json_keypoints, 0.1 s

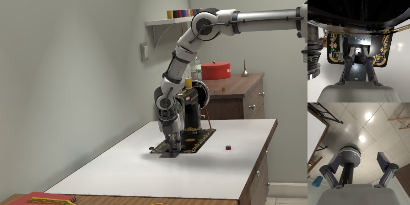R 679 -248 239, 0 0 -100, 0 -100 0, 96. L 593 538 15, 29 -26 -92, -67 -74 0, 18. Camera -1066 1387 498, 89 -42 -16, -44 -89 -9
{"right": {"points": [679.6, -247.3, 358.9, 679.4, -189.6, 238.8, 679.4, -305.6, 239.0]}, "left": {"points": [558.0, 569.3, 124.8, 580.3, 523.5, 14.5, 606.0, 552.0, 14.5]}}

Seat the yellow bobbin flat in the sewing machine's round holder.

{"right": {"points": [679.6, -247.3, 358.8, 679.5, -189.4, 238.8, 679.5, -305.4, 238.9]}, "left": {"points": [558.4, 569.2, 125.3, 577.7, 519.7, 15.0, 609.8, 556.0, 14.9]}}
